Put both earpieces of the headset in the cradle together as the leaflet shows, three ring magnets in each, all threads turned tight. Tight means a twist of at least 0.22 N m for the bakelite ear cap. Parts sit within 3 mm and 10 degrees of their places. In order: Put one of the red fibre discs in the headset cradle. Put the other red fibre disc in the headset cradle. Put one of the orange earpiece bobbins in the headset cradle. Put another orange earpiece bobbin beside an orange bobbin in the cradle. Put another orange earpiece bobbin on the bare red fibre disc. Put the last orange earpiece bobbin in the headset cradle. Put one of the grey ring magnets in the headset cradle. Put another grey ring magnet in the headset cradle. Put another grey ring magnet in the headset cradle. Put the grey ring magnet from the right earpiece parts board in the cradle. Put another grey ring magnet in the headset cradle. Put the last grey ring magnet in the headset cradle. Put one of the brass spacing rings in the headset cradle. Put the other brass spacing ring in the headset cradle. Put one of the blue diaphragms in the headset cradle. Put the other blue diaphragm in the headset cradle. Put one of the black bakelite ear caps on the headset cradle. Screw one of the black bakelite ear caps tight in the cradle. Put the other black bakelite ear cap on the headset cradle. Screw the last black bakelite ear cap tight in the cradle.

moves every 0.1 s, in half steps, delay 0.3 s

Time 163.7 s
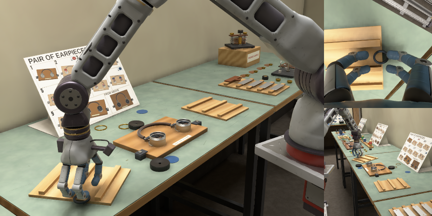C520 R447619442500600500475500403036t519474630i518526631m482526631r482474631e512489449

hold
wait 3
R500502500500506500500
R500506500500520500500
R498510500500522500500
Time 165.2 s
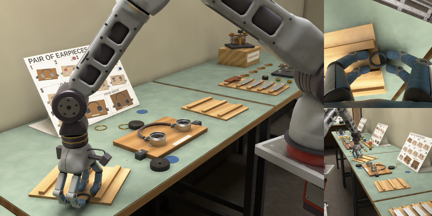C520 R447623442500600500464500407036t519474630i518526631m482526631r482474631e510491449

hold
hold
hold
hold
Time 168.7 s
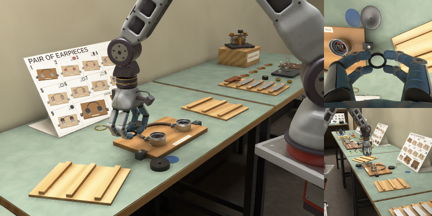C520 R475604496500600500442500418025t519479630i518519630m482519630r482480630e533470476

R534506553
R522510532
R512508515502500500500
R506506503
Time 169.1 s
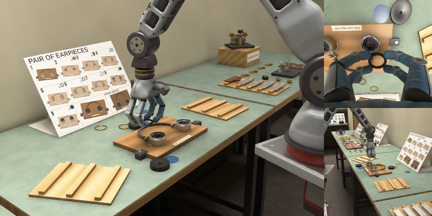C520 R486603515500600499437499423025t519479630i518519630m482519630r482480630e540468488

R502502500
hold
hold
hold
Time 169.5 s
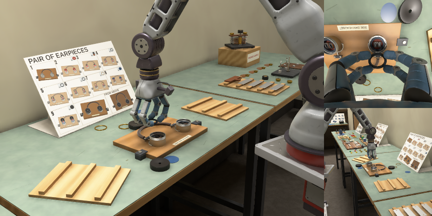C520 R488605517500600500437500423025t519479630i518519630m482519630r482480630e540468489

hold
R502502498
R507506493
R515512486
R520518482
R518526484
R515532488
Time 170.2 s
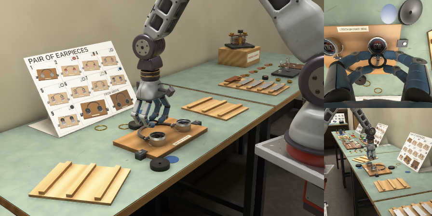C520 R489606516500600500437500423025t519479630i518519630m482519630r482480630e540468489

R508528495
R502518498
R500510500
R500506500
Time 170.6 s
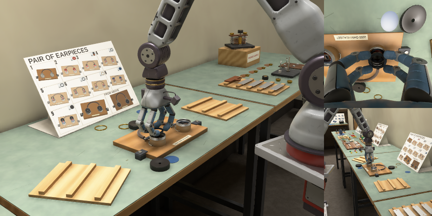C520 R493612513500600500437500423025t519479630i518519630m482519630r482480630e538469489

hold
R500500500r500502499
Ri500499500m500499500r500501500
Rt500499500i500501500m500501500r500499500
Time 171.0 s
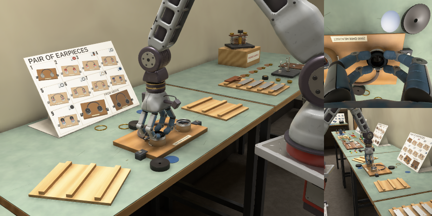C520 R493614513500600500437500423025t519479630i518519630m482519630r482480630e537471490

hold
Rt500498500i500502500m500502500r500499500
Rt500498500i500502500m500502500r500498500
Rt500498500i500504500m500504500r500497500
hold
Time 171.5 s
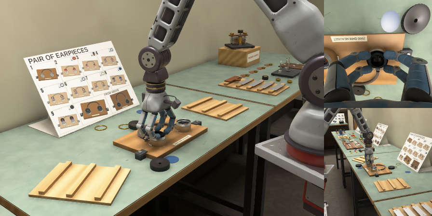C520 R493614513500600500437500423026t519478630i518520631m482520630r482479630e537471490

Rm500503500
hold
hold
hold
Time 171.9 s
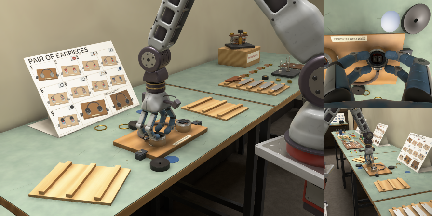C520 R493614513500600500437500423031t519476630i518523630m482523630r482477630e537471490

R500494500t500497500i500503500m500503500r500497500
R494486505t500496500i500505500m500504500r500495500
R476474521i500504500r500496500
R456470539t500498501
R434478557
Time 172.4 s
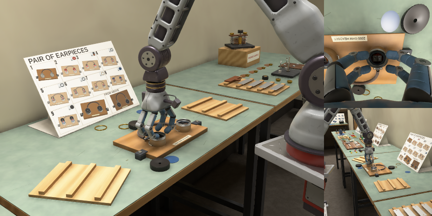C520 R492613513500600500437500423035t519474630i518525631m482526631r482475631e537470490

R415492572
R406504579
R406514581
R406522581
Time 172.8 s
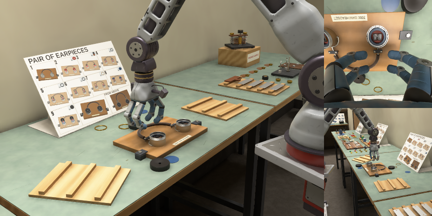C520 R479608525500600500437500423041t519471631i518528631m482528631r482472631e534475494

R408526578
R412530576
R415532572
R428534560
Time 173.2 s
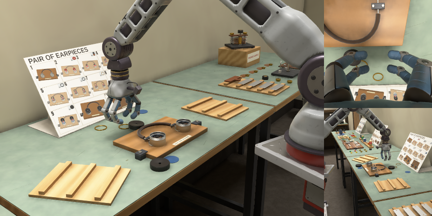C520 R458612542501600499437500423041t519471631i518528631m482528631r482472631e522492504

R445532546
R463526532502502502500
R478522518
R491514509
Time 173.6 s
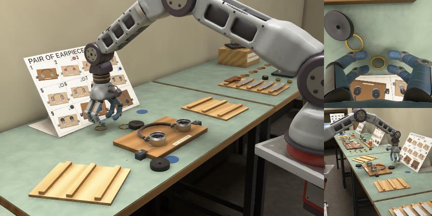C520 R444618554501600499437500423041t519471631i518528631m482528631r482472631e515508510

hold
R500500500
hold
hold
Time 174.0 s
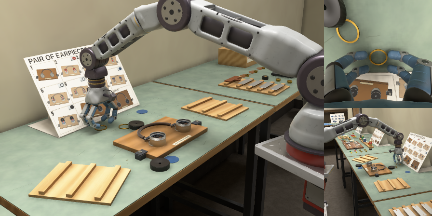C520 R440622558500600500436500423041t519471631i518528631m482528631r482472631e512518513

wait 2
R498502500
R498506500
R498510500
R498510500
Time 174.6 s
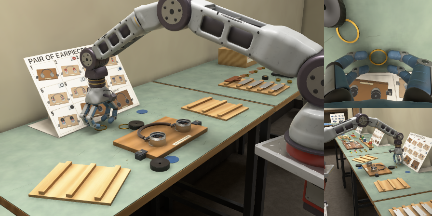C520 R440622558500600500436500423041t519471631i518528631m482528631r482472631e512518513

R500510500
R500508500
R500508500
R500508500
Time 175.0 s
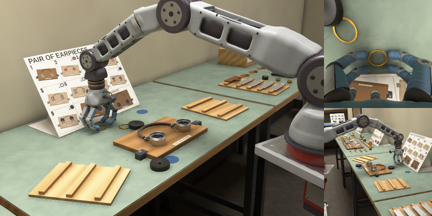C520 R439624558500600500436500423041t519471631i518528631m482528631r482472631e511520513

R500510500
R500510500
R500500500
hold
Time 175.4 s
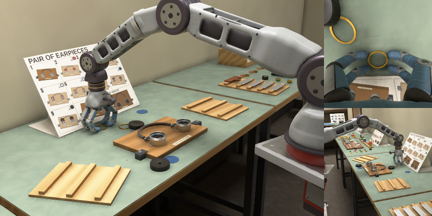C520 R439626558500600500436500423041t519471631i518528631m482528631r482472631e511520513

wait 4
Rt500503499r500501500
Rt500506499i500496500m500496500r500504500
Rt500506500i500495500m500495500r500505500
Rr500505500
Ri500495500m500495500r500505500
Rt500499500m500499500r500503500
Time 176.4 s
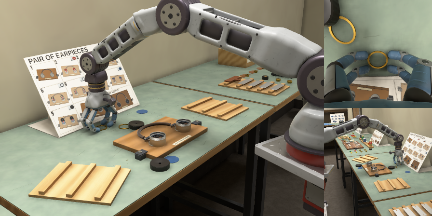C520 R439626558500600500436500423036t519475630i518527630m482527630r482474630e511521513

Rt500498499i500498499m500498499r500502499
hold
Rm500498499r500502499
hold
hold
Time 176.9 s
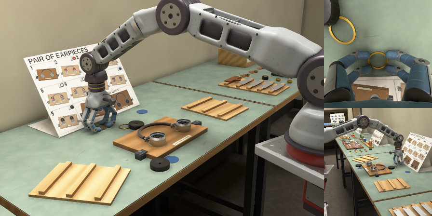C520 R439626558500600500436500423031t519476630i518523631m482523630r482477631e511521513

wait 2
R502494498
R507488493
R522474482
R541464467
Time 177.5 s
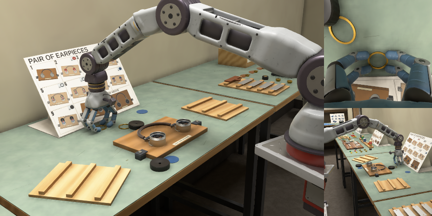C520 R439626558500600500436500423032t519475630i518523630m482523630r482477631e511520513

R559456451
R572456438
R579454431
R583458431
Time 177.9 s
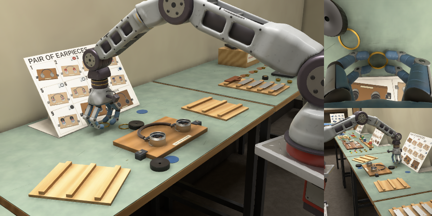C520 R446620553500600500436500423032t519475630i518523630m482523630r482477631e516505509

R585462430
R583466431498498498500
R581470431
R577474435
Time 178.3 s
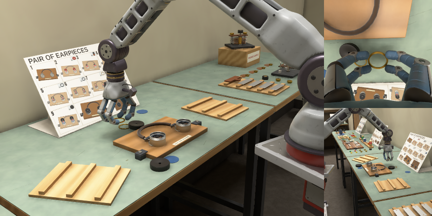C520 R463610538499600501436500423032t519475630i518523630m482523630r482477631e527484500

R568482442
R555492454
R539502468
R524506481
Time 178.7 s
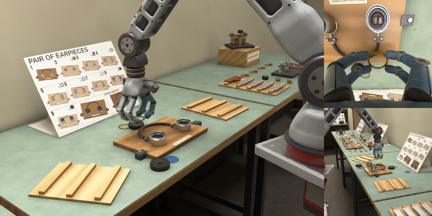C520 R479605525500600500437500423032t519475630i518523630m482523630r482477631e535473493

R513506491
R504504496
hold
hold
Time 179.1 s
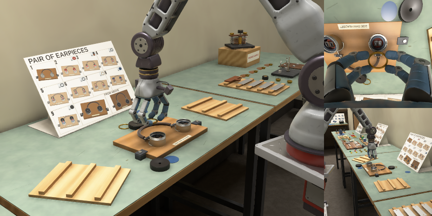C520 R488604517500600500437500423032t519475630i518523630m482523630r482477631e540468489

hold
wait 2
R504502498
R508506495
R515512488
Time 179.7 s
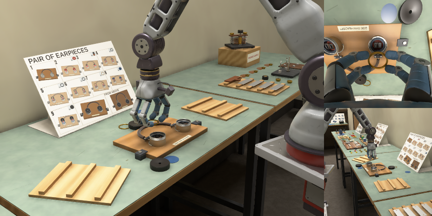C520 R488605517500600500437500423032t519475630i518523630m482523630r482477631e540468489

R520520484
R518528484
R513532489
R508526495
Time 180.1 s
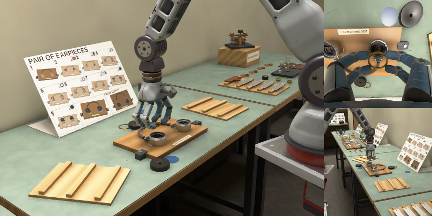C520 R491607515500600500437500423032t519475630i518523630m482523630r482477631e540468489

R502518500
R500510500
hold
R500500500
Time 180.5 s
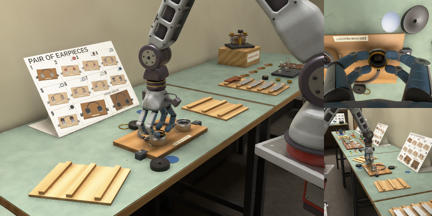C520 R493613513500600500437500423032t519475630i518523630m482523630r482477631e537470490

hold
Ri500500499m500500499r500501499
Rt500498500i500502500m500502500r500498499
Rt500498501i500504501m500504501r500496500
Rt500498501i500504501m500504501
hold
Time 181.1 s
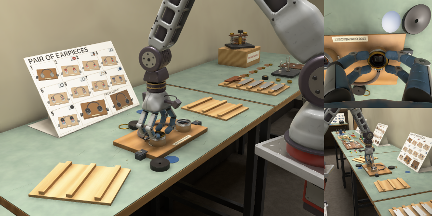C520 R493614513500600500437500423033t519475630i518523630m482523630r482477630e537471490

hold
hold
Rm500501500
hold
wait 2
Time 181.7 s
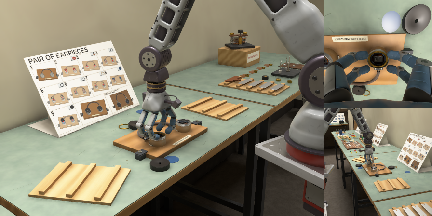C520 R493614513500600500437500423039t519473631i518527631m482528631r482473631e537471490

R500494500t500499500i500502500m500501500r500498500
R496486504t500495500i500505500m500505500r500495500
R490472523500498502500t500492505i500508505m500508505r500492505
R483462544500496502500t500493504i500507505r500493505
R472466571498494504500
R460482593499490506500
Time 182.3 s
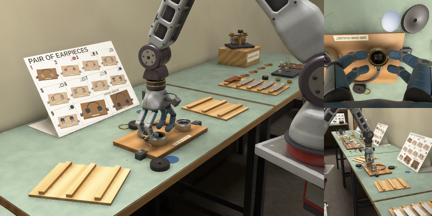C520 R492610515500600500437500422047t519469632i518531631m482531632r482469631e539469490

R457498603501488506500
R457510603501488506500
R459522601501488508500
R460530593501488508500
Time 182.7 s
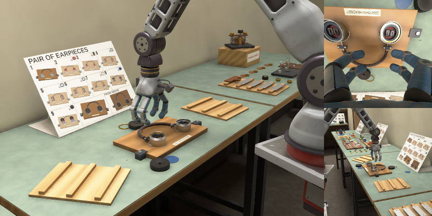C520 R484606533496600499443497418055t519465635i518536635m482536636r482464635e539473498

R466536576501490506500
R474538557500494504500
R484534534
R490526515
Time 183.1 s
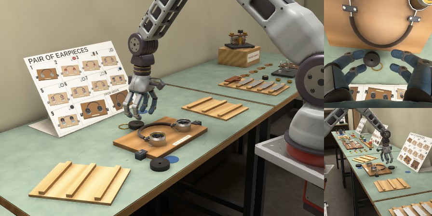C520 R476611552492600498449494414055t519465635i518536635m482536636r482464635e535482508

R494516505
hold
R500502500
hold
